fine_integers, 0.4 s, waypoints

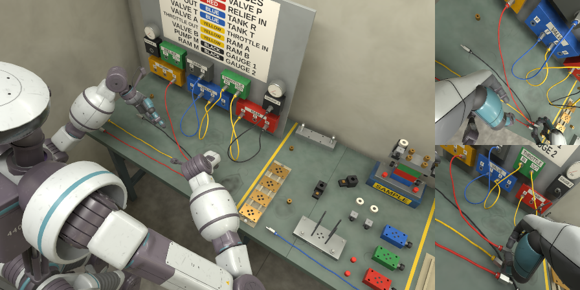R 546 -216 849, 2 4 -100, 100 4 2, 2, tips 24 41 133, 28 71 136, 9 56 79. L 575 42 967, -15 -90 -40, -39 -32 86, 16, tips 21 -33 154, 23 -83 154, 9 -54 93. Base. Camera -68 -651 2067, 50 32 -80, 56 -83 2
54601,-21560,84894,-21663,-22515,-611,191,2437,4096,13343,2756,7091,13566,853,5564,7873,57521,4159,96669,19241,-4982,1090,1551,2144,-3251,15364,2316,-8266,15446,856,-5419,9327,0,0,0

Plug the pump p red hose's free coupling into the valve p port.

54618,-11736,90785,-19181,-25920,-3035,0,2523,5145,12897,2909,6139,13068,856,5486,7931,57519,3712,96533,19248,-4999,1110,1557,2159,-3252,15369,2308,-8281,15446,854,-5421,9340,16,2,2
